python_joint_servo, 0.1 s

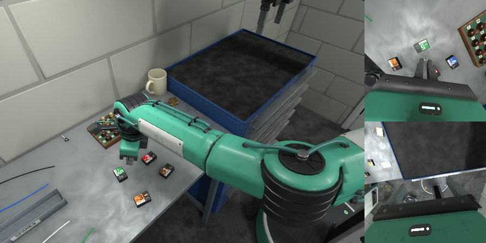R joints 101 1 -76 75 -83 106 -103, 567 108 1243, 0 0 -100, 0 -100 0, 110. L joints 86 67 -98 65 86 -71 46, 635 672 970, 11 13 -98, 71 -70 -1, 10. Torso joints 709. Camera 260 849 1545, 47 -51 -72, -72 -70 3
right.servo_j([1.758, 0.014, -1.329, 1.314, -1.448, 1.851, -1.802])
right.gripper.move(0.110)
left.servo_j([1.497, 1.163, -1.716, 1.136, 1.495, -1.246, 0.797])
left.gripper.move(0.010)
torso.move(0.709)

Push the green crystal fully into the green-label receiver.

right.servo_j([1.758, 0.013, -1.328, 1.312, -1.448, 1.852, -1.803])
left.servo_j([1.539, 1.187, -1.808, 1.231, 1.316, -1.179, 1.207])
left.gripper.move(0.008)
